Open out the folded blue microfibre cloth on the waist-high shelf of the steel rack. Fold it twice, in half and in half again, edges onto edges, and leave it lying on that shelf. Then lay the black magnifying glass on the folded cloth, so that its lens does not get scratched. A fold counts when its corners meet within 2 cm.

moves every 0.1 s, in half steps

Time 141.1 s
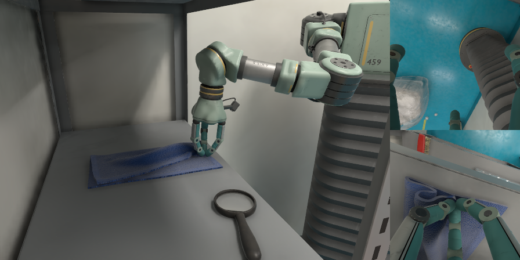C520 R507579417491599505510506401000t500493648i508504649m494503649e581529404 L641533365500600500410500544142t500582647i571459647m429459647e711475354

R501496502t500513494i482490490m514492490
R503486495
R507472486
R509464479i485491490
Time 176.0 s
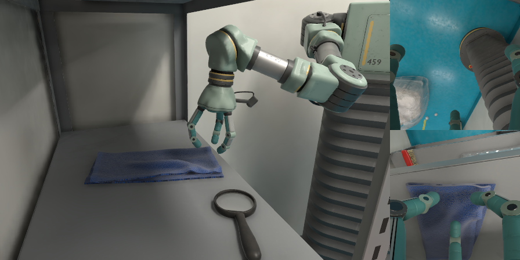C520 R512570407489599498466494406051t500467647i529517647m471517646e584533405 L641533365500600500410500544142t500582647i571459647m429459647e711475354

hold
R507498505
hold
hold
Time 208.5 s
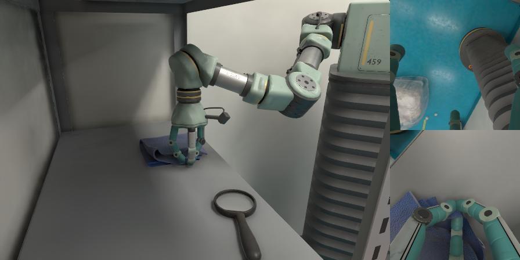C520 R497580406501600493422497438004t500495648i507504648m486511646e564540415 L641533365500600500410500544142t500582647i571459647m429459647e711475354

R502490506i493496499
R501476510t500504498i496497498m498497501
R499462511499500498500t500508496i491494494m504494498
R499458511t500512494i487491491m510493496
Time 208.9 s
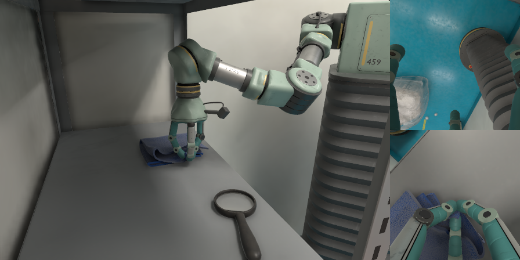C520 R497576407502600493422497438004t500496648i506505649m485509646e564537414 L641533365500600500410500544142t500582647i571459647m429459647e711475354

R502468509t500513493i485490490m512493494
hold
Rm510493495
hold
hold
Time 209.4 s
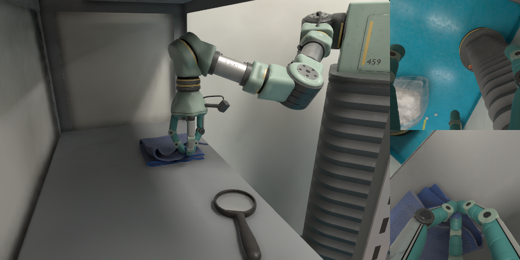C520 R497574408502600493422497438003t500497648i505506648m486510646e564534413 L641533365500600500410500544142t500582647i571459647m429459647e711475354

R500480518
R497462537
R496450554
R495454559
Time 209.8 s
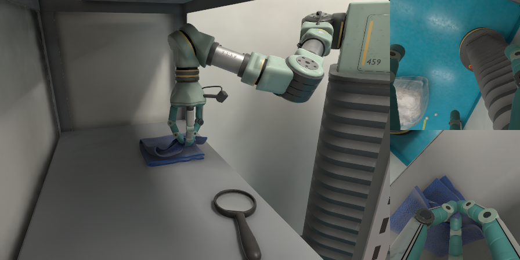C520 R496568414502600493422497438003t500497648i505506648m486510646e563529411 L641533365500600500410500544142t500582647i571459647m429459647e711475354

R492468562
R489480564
R487488564
R488490560
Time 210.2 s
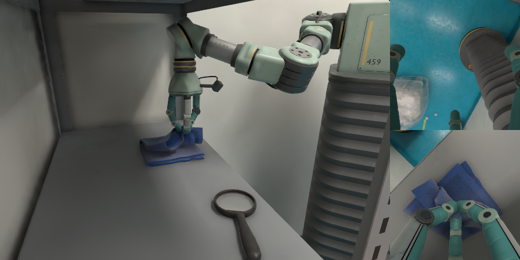C520 R494565425502600493422497438003t500497648i505506648m486510646e559524412 L641533365500600500410500544142t500582647i571459647m429459647e711475354

R493492541
hold
hold
R504498502
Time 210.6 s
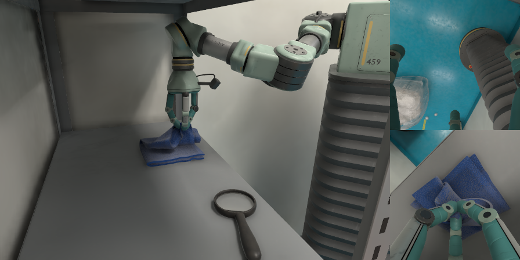C520 R493564429502600493422497438003t500497648i505506648m486510646e557522413 L641533365500600500410500544142t500582647i571459647m429459647e711475354

hold
hold
hold
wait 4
R509502479
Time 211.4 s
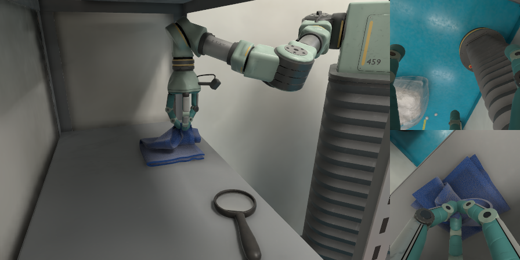C520 R494564429502600493422497438003t500497648i505506648m486510646e557523413 L641533365500600500410500544142t500582647i571459647m429459647e711475354

R516510460
R521518445
R521522445
R518528450
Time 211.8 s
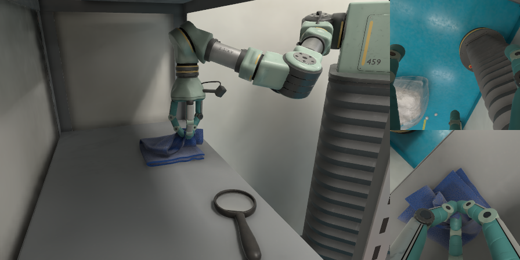C520 R497568419502600493422498438003t500497648i505506648m486510646e562527411 L641533365500600500410500544142t500582647i571459647m429459647e711475354

R516534460
R511538470
R509538477
R507526486
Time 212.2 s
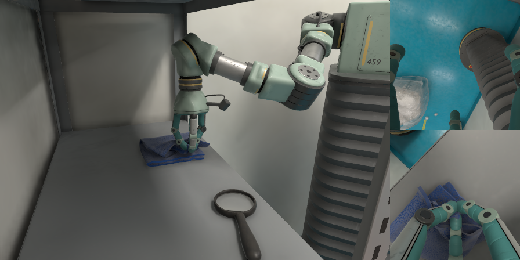C520 R499575413502600493422498438003t500497648i505506648m486510646e565534412 L641533365500600500410500544142t500582647i571459647m429459647e711475354

hold
hold
hold
R500504506
R499512508
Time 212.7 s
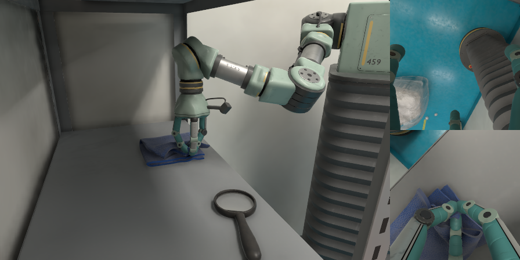C520 R499576413502600493422497438003t500497648i505506648m486510646e565536413 L641533365500600500410500544142t500582647i571459647m429459647e711475354

hold
hold
hold
R504498502t500511494i487489491
R507498499t500502497i494494494m505496497
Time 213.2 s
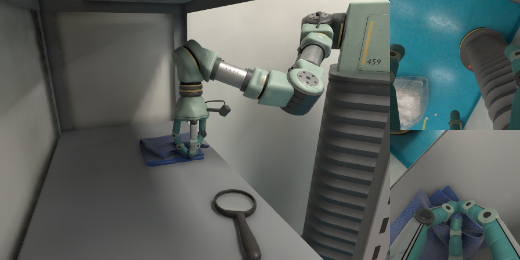C520 R499578414502600493422497438003t500497648i505506648m486510646e565537413 L641533365500600500410500544142t500582647i571459647m429459647e711475354

R510498499t500485501i509502498m496501500
R510498499t500476501i519508499m490505501
R508496501t500481499i520510499m489506501
R508496501t500487498i513508500m489506501
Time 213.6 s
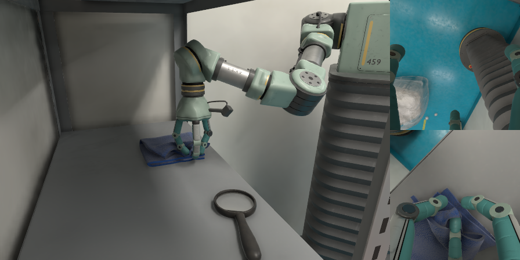C520 R500578413502600493422497438030t500477648i519511646m480512646e567538413 L641533365500600500410500544142t500582647i571459647m429459647e711475354

R509496498m491504501
R509498498t500497500m493503501
R509498498i501500500
R508498501
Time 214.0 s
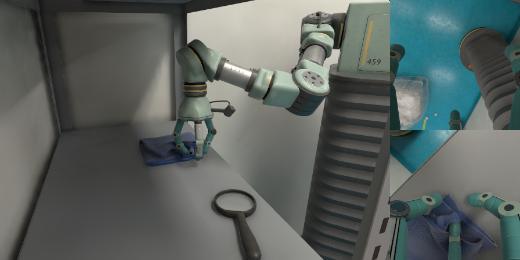C520 R502578412502600493422497438044t500471647i525515646m472516647e568538412 L641533365500600500410500544142t500582647i571459647m429459647e711475354

R508496501m499501500
R508496501t500501500i499500500
R509496498t500505498i495497498m506496498
R509498498t500508498i491495497m511494497
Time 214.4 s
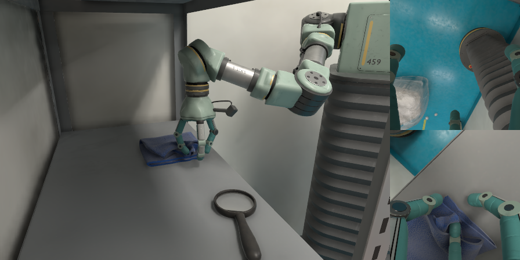C520 R503578412502600493422497438042t500473646i524514646m472516646e569537412 L641533365500600500410500544142t500582647i571459647m429459647e711475354

R507498499t500498500i501501500m503498500
R506494500i504502502
R504474502m497502502
R503452500
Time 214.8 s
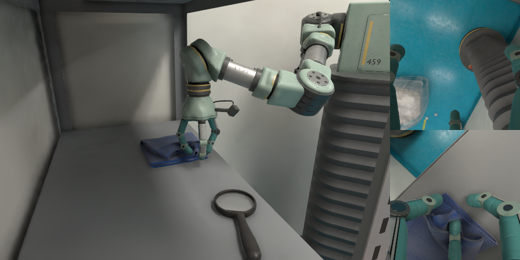C520 R504577412502600493422497438040t500471646i524514646m476514646e570537411 L641533365500600500410500544142t500582647i571459647m429459647e711475354

R501438502
R501438502
R501456504
hold
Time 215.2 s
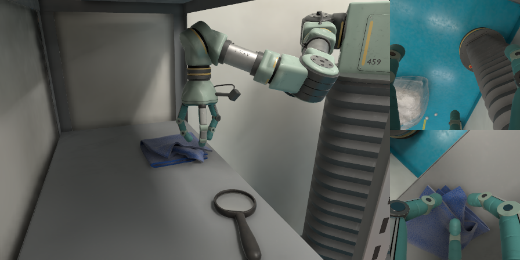C520 R504567411502600493422497438042t500471646i525514647m475515647e569527408 L641533365500600500410500544142t500582647i571459647m429459647e711475354

hold
hold
hold
R480500523503494500500t500496501i504503500m496502500
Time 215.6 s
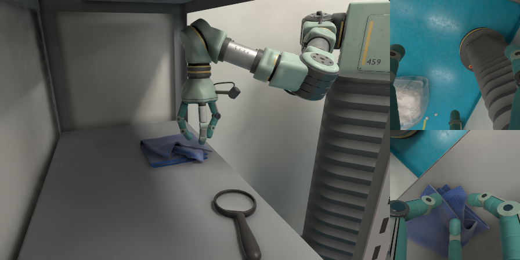C520 R504567412502600493422497438042t500471646i525514647m475515647e569527408 L641533365500600500410500544142t500582647i571459647m429459647e711475354

R455504546504488502500t500487501i512507500m489506500
R432510571507484502500t500487500i512507500m489506500
R422514581507482502500
R422516581507480502500
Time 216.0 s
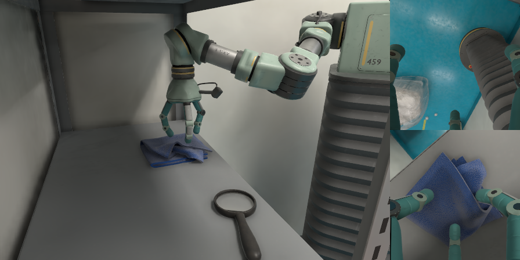C520 R492569423502600497428500430068t500457647i536521647m464521647e559527413 L641533365500600500410500544142t500582647i571459647m429459647e711475354

R429520574507482502500
R453526553505488503500
R476532531503494503500e480528525
R495534510e497532515
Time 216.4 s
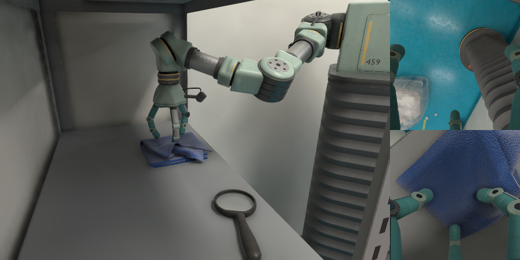C520 R483574432501600500434501425070t500457646i537522647m463521647e550531420 L641533365500600500410500544142t500582647i571459647m429459647e711475354

R503532503
R503520500
hold
hold
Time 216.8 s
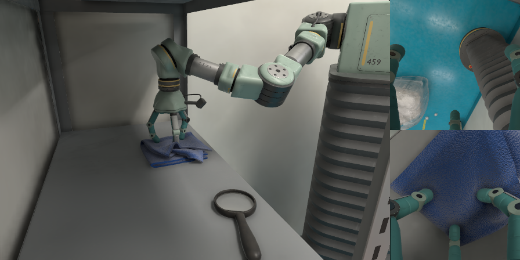C520 R483578432500600500434500425070t500457646i537522647m463521647e550535422 L641533365500600500410500544142t500582647i571459647m429459647e711475354

Rm500501499
hold
R504500499m499501500
R508502482
R513504463
R520504441
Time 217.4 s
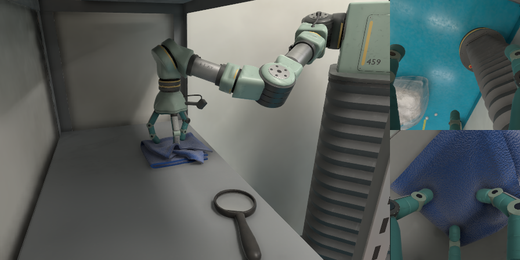C520 R484578430500600500433500425069t500457646i536521646m462521646e551535421 L641533365500600500410500544142t500582647i571459647m429459647e711475354

R523502428
R526502420m500502500
R525502418t500500501
R524502421
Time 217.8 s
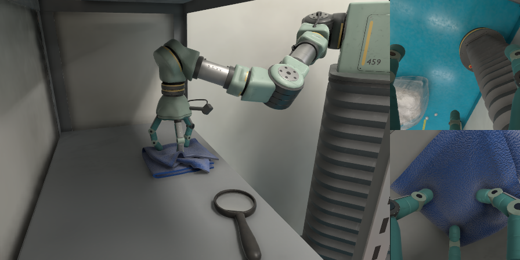C520 R487578417500600500434501425069t500457647i536521646m462521646e555535418 L641533365500600500410500544142t500582647i571459647m429459647e711475354

R522502431i502501501m501502501
R516502454
R512502477i503502501
hold
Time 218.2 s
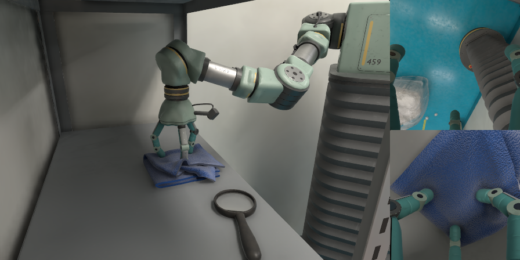C520 R490578407500600501433501425069t500457647i536521647m463522647e557535417 L641533365500600500410500544142t500582647i571459647m429459647e711475354

hold
hold
R503480500t500505500i497498500m504498500
R505456496t500506500i496497500m505497500
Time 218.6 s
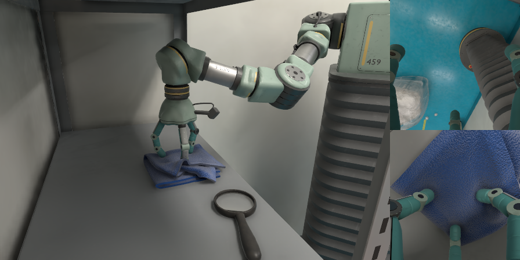C520 R490576407501600500434500425066t500460647i535521647m464521647e557535416 L641533365500600500410500544142t500582647i571459647m429459647e711475354

R510440481i496497500
R521440463t500503499
R533456443t500507498i493496498m507496498
R539472429t500501500i498499500m502499500
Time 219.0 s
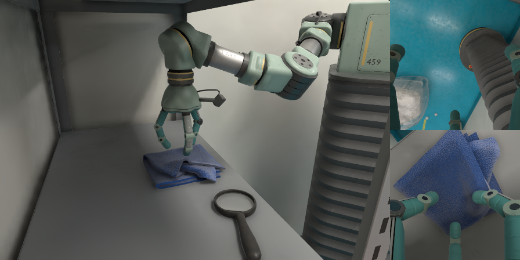C520 R493568399501600500434500425052t500467646i530517646m470518646e559527412 L641533365500600500410500544142t500582647i571459647m429459647e711475354

R538486428
R533490437
R521494463m499500500
R511496485
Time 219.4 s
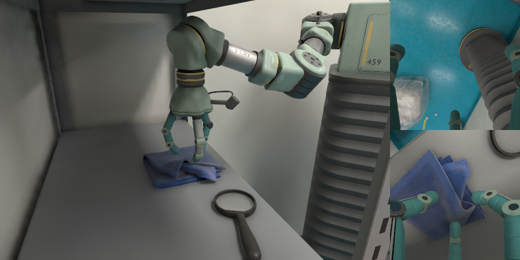C520 R498567389501600500433501425055t500465647i531517647m469518647e563526410 L641533364500600500410500544142t500582647i571459647m429459647e711475354

hold
hold
R501496504
R503498503501498502500t500496500i503502500m497502500
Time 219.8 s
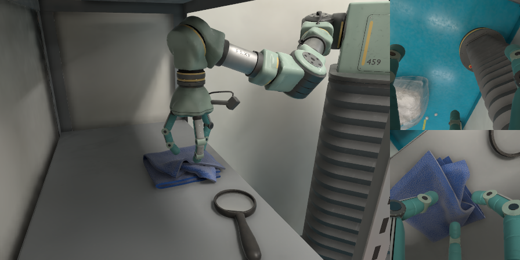C520 R499567389501600500434501425055t500464647i531518647m469518647e563526410 L641533365500600500410500544142t500582647i571459647m429459647e711475354

R504512499510498502500t500495500i504502500m496502500
R509528495518500506500m497502500
R510540497518500506500i502501500
R507540499512500505500
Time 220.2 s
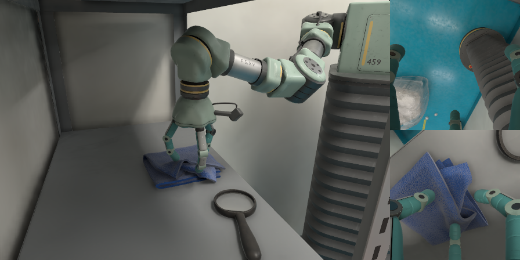C520 R500572388498600509434506425064t500460647i534519647m466520647e563529411 L641533365500600500410500544142t500582647i571459647m429459647e711475354

R504536505
R502532506
R501520507
R501508504
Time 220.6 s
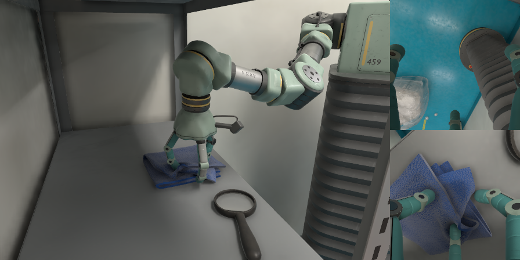C520 R500577389497599511434506425063t500460647i534520647m466520646e564533412 L641533365500600500410500544142t500582647i571459647m429459647e711475354

hold
hold
R501500504t500506500i495498500m504497501
R501502504
Rt500506500i495497500m504497500
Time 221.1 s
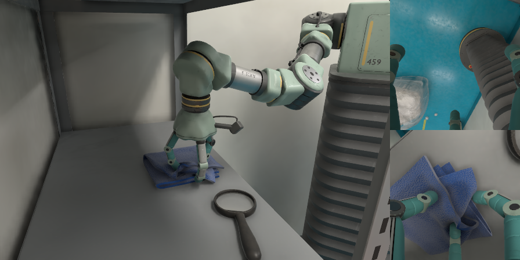C520 R499578389497599511434506425056t500465647i531518647m468519647e564534413 L641533365500600500410500544142t500582647i571459647m429459647e711475354

Rt500506500i495497500m505497500
Rt500506500i495497500m505497500
Rt500506500i495497500m505497500
R504500505t500506500i495497500m505497500
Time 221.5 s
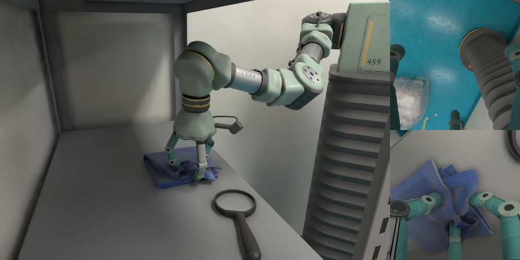C520 R499578389496599511434506425045t500471647i525515647m471517647e564534413 L641533365500600500410500544142t500582647i571459647m429459647e711475354

Rt500506500i495497500m505497500
Rt500507500i495497500m505497500
R503500503t500507499i495497499m505497499
Rt500507499i495497500m506496499
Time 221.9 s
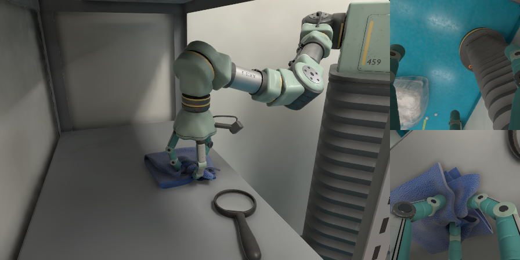C520 R499577389496599511434506425034t500477647i519511647m474515647e564534413 L641533365500600500410500544142t500582647i571459647m429459647e711475354

R501500504t500507499i495497500
Rt500506500
Rt500506500i495497500m501499500
Rt500507499i495497499
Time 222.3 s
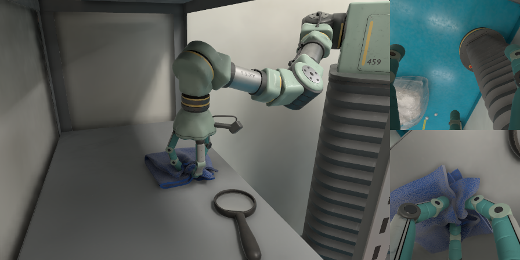C520 R499577389497599511434506425027t500482648i515509647m475515647e564534413 L641533365500600500410500544142t500582647i571459647m429459647e711475354

Rt500508499i494497500
Rt500503499i494497500
R502502506i494496499
Ri493495498
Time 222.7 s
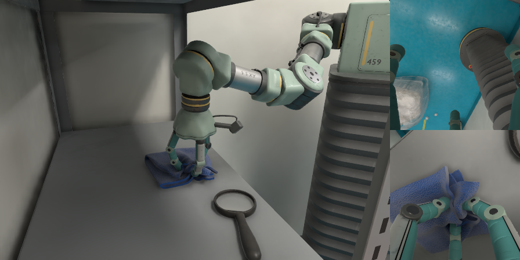C520 R499577389497599511434506425023t500484648i512507648m475515647e564534413 L641533365500600500410500544142t500582647i571459647m429459647e711475354

Ri493495499
Rt500503499i496498498m502498499
Rt500509496i490495494m509494497
Rt500514494i485491490m515491494
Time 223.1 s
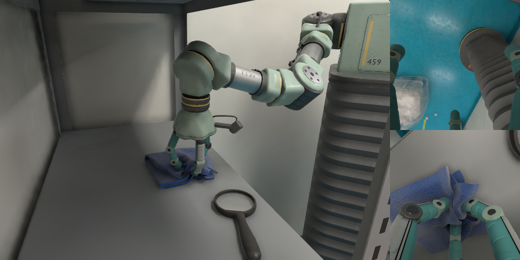C520 R499577389497599511434506425020t500485647i509506647m476515647e564534413 L641533365500600500410500544142t500582647i571459647m429459647e711475354

R501496507t500516492i481489487m519488492
R499478514
R495456522i483489489m514491493
R494440526
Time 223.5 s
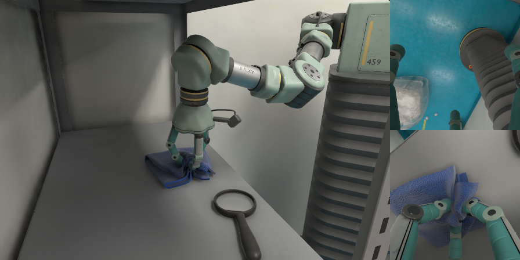C520 R498573392497599511434506425014t500488646i508507647m481512645e564532412 L641533365500600500410500544142t500582647i571459647m429459647e711475354

R495436528
R498454520
hold
hold
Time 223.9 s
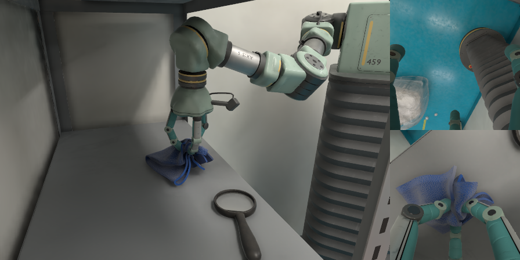C520 R498567394497599511434506425014t500488646i508507647m481512645e564527410 L641533365500600500410500544142t500582647i571459647m429459647e711475354

hold
hold
hold
R500512497
R501528492
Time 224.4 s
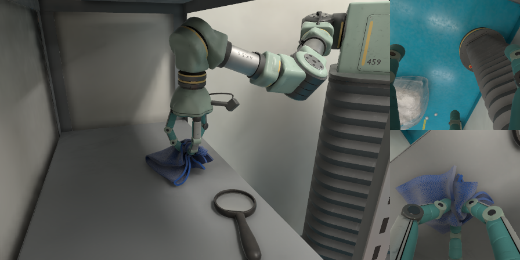C520 R498567394497599511434506425014t500488646i508507647m481512645e564527410 L641533365500600500410500544142t500582647i571459647m429459647e711475354

R501542489
R501542489
R501538492
R502530493
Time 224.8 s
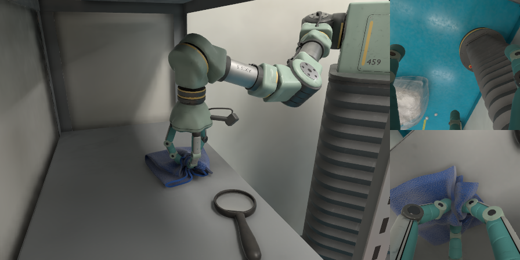C520 R497575392497599511434507425014t500488646i508507647m481512645e562532413 L641533365500600500410500544142t500582647i571459647m429459647e711475354

R503520497
hold
hold
hold
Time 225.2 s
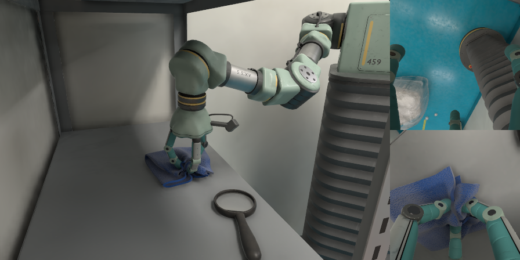C520 R497577391497599511434506425014t500488646i508506647m481512645e562534414 L641533365500600500410500544142t500582647i571459647m429459647e711475354

hold
Rt500509495i487491491m510493495
Rt500494499i503500498m499500499
R504502502t500479500i522511500m487507501
